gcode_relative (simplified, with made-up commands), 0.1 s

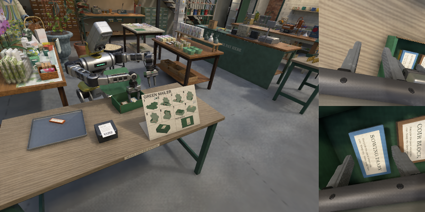R 474 80 41, 9 -1 -100, -16 -99 0, 71. L 543 219 161, 30 -4 -95, -15 -99 0, 40. Base. Camera 1441 -653 806, -56 61 -56, 70 71 7

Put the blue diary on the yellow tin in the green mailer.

T1 G91 G1 X0.0 Y0.0 Z0.0 A0.0 B0.0 C0.0 S71.9
